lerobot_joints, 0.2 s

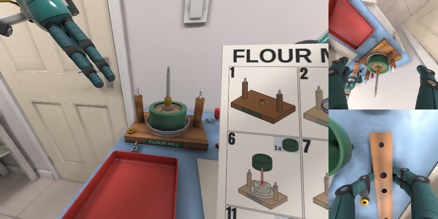R joints 101 85 -123 106 -83 50 34, 395 -409 838, -1 -1 -100, -100 1 1, 37, tips 0 -27 145, 12 27 147, -12 27 147. L joints 109 61 -89 103 -71 55 84, 489 61 1037, 15 -39 -91, 93 37 0, 126, tips 0 83 140, 12 -83 142, -12 -83 142. Torso joints 478. Base. Head -14 24. Camera 198 -23 1066, 88 -23 -41, -25 -97 0
{"right_j1.pos": 100.7, "right_j2.pos": 85.1, "right_j3.pos": -122.9, "right_j4.pos": 106.2, "right_j5.pos": -82.7, "right_j6.pos": 49.7, "right_j7.pos": 34.1, "right_grip.pos": 29, "right_thumb_x.pos": 0.0, "right_thumb_y.pos": -27.1, "right_thumb_z.pos": 145.4, "right_index_x.pos": 11.5, "right_index_y.pos": 26.9, "right_index_z.pos": 147.2, "right_middle_x.pos": -11.5, "right_middle_y.pos": 27.0, "right_middle_z.pos": 147.0, "left_j1.pos": 108.7, "left_j2.pos": 60.7, "left_j3.pos": -89.4, "left_j4.pos": 103.4, "left_j5.pos": -70.9, "left_j6.pos": 55.4, "left_j7.pos": 83.6, "left_grip.pos": 100, "left_thumb_x.pos": 0.0, "left_thumb_y.pos": 83.2, "left_thumb_z.pos": 140.4, "left_index_x.pos": 11.5, "left_index_y.pos": -82.7, "left_index_z.pos": 142.0, "left_middle_x.pos": -11.5, "left_middle_y.pos": -82.6, "left_middle_z.pos": 142.0, "t1.pos": 478.0, "forward.pos": 0.0, "left.pos": 0.0, "turn_left.pos": 0.0, "pan.pos": -14.4, "tilt.pos": 24.1}

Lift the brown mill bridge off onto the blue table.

{"right_j1.pos": 100.7, "right_j2.pos": 85.2, "right_j3.pos": -122.9, "right_j4.pos": 106.3, "right_j5.pos": -82.6, "right_j6.pos": 49.7, "right_j7.pos": 34.1, "right_grip.pos": 33, "right_thumb_x.pos": 0.0, "right_thumb_y.pos": -30.1, "right_thumb_z.pos": 144.4, "right_index_x.pos": 11.5, "right_index_y.pos": 29.9, "right_index_z.pos": 146.2, "right_middle_x.pos": -11.5, "right_middle_y.pos": 30.0, "right_middle_z.pos": 146.0, "left_j1.pos": 108.6, "left_j2.pos": 60.7, "left_j3.pos": -89.4, "left_j4.pos": 103.4, "left_j5.pos": -70.9, "left_j6.pos": 55.4, "left_j7.pos": 83.6, "left_grip.pos": 100, "left_thumb_x.pos": 0.0, "left_thumb_y.pos": 83.3, "left_thumb_z.pos": 140.3, "left_index_x.pos": 11.5, "left_index_y.pos": -82.6, "left_index_z.pos": 142.1, "left_middle_x.pos": -11.5, "left_middle_y.pos": -83.1, "left_middle_z.pos": 141.6, "t1.pos": 478.0, "forward.pos": 0.1, "left.pos": -0.1, "turn_left.pos": 0.0, "pan.pos": -14.3, "tilt.pos": 24.1}
